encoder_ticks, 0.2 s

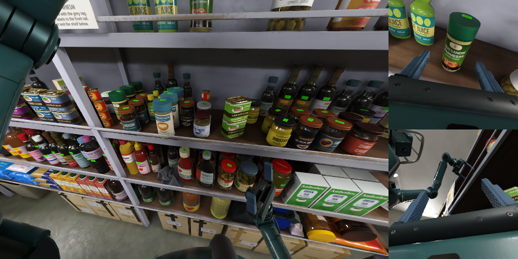R joints -1 7 -16 88 -9 89 -139, 357 -128 1115, 2 28 96, 84 -53 14, 105. L joints 126 17 -67 84 51 -102 -120, 522 80 1555, 94 12 -31, 13 -99 1, 89. Torso joints 491. Base. Head 10 35. Camera 116 15 1437, 81 14 -57, 17 -98 0
2039,2132,1871,3052,1949,3058,464,105,3480,2238,1290,3001,2629,888,684,89,491,0,0,2048,2162,2446

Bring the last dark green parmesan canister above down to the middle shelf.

2039,2132,1870,3053,1948,3057,464,105,3494,2182,1275,2852,2621,922,631,89,491,0,0,2048,2162,2447
